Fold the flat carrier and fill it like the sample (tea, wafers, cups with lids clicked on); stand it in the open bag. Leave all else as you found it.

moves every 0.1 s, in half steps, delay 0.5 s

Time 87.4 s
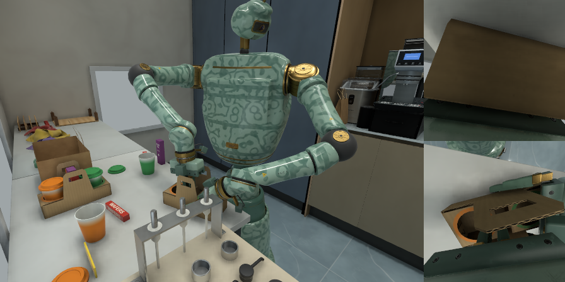C519 R482602412510599491587487452011e435505457 L487609409429559538453500412107e591549394

R499504498505502509500
R499504498509500511500
R499504498509500511500
R499504498507502512500
R499504498507502512500
R499504498507502512500
R499504498505502509500
hold
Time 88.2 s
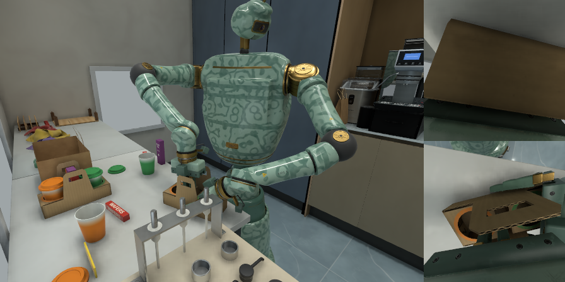C519 R482602412505600494587493451011e438505455 L487609409429559538453500412107e591549394

hold
hold
hold
R501500497500500500513
Re496508502
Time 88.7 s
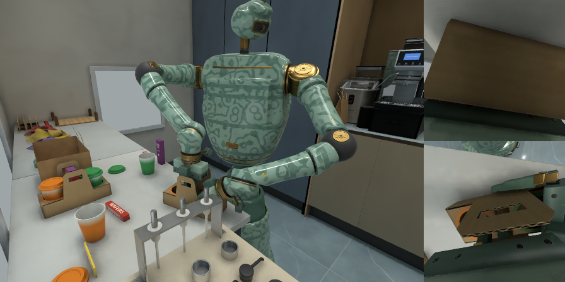C519 R482602412495600499587504451011e444504452 L487609409429559538453500412107e591549394

R499500498
R498498501 L503510505503502505503
R498486501 L506502503
R498472501499502498500 L513492499
R496454502497502495500 L528476489
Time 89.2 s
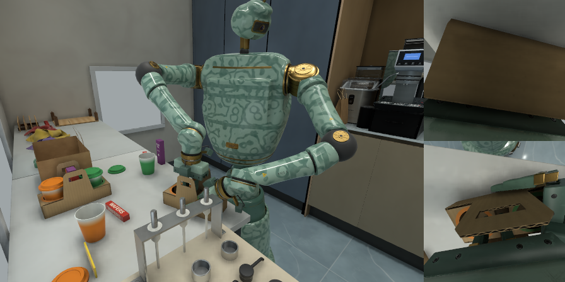C519 R482602412495600499587504451024e444503451 L487609409429559538453500412107e591549394

R494440506497502495506 L543458479
R490428508500502496500 L552452474500500500500
R488420507503500496516 L557452471497500495500
R486414508503500496500 L565450464491502484500
R485418510504500498500 L571452463485502472500
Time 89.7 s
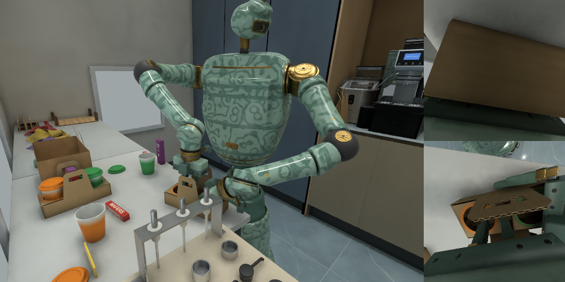C519 R481598412496600499587503450024e442502453 L489608409429558539452500412110e593549394

R488438507504500498500 L574454461477502462500e529408475
R493462504 L573458462476502461500e518414479
R496482502 L554468470483502468500
L535480481490502478500
L518490490495500487500
